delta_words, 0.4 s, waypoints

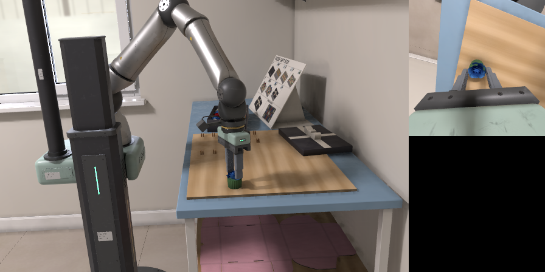R 61 420 1034, 0 100 0, -38 0 93, 42. Camera 475, -2 29 96, 100 6 0

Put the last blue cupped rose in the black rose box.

R up 37 away 6 ccw 1 close 2
